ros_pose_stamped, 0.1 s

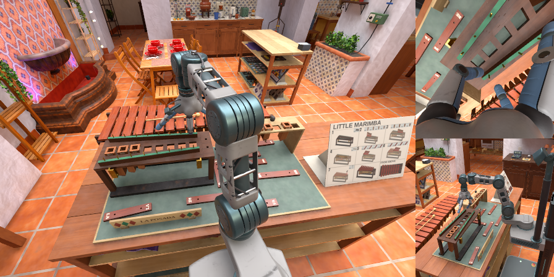R 578 147 270, 0 0 -100, 100 0 0, 42, tips 0 -16 158, 126 0 136, 0 46 158, -126 0 136. Base. Head -8 43. Camera 22 151 723, 73 -10 -68, -14 -99 0
pose: {position: {x: 0.5780, y: 0.1475, z: 0.2695}, orientation: {x: -0.706, y: -0.708, z: -0.001, w: 0.001}}
gripper: {position: 0.0424}
thumb: {thumb_x: 0.0000, thumb_y: -0.0157, thumb_z: 0.1576}
index: {index_x: 0.1261, index_y: 0.0000, index_z: 0.1357}
middle: {middle_x: 0.0000, middle_y: 0.0456, middle_z: 0.1579}
ring: {ring_x: -0.1261, ring_y: 0.0000, ring_z: 0.1357}
base: {forward: 0.0000, left: 0.0000, turn_left: 0.000}
head: {pan: -0.138, tilt: 0.749}

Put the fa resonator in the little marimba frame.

pose: {position: {x: 0.5873, y: 0.0918, z: 0.2693}, orientation: {x: -0.707, y: -0.708, z: 0.001, w: 0.000}}
gripper: {position: 0.0423}
thumb: {thumb_x: 0.0000, thumb_y: -0.0157, thumb_z: 0.1577}
index: {index_x: 0.1262, index_y: 0.0000, index_z: 0.1357}
middle: {middle_x: 0.0000, middle_y: 0.0454, middle_z: 0.1578}
ring: {ring_x: -0.1262, ring_y: 0.0000, ring_z: 0.1357}
base: {forward: 0.0001, left: 0.0000, turn_left: 0.000}
